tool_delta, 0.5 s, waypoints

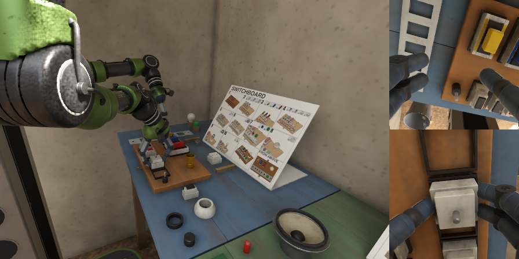R -123 359 615, -3 100 -2, -89 -4 -45, 37, tips 0 -26 144, 12 28 146, -12 28 146. L -152 289 843, 0 100 0, 61 0 -79, 51, tips 0 35 145, 12 -33 147, -12 -33 147. Base. Camera 1226, 1 36 93, 100 -3 0

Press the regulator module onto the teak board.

R501500514500500500485t500527489i500475491m500476493 L500500500500500500501t500500500i500501500m500501500 B500500500
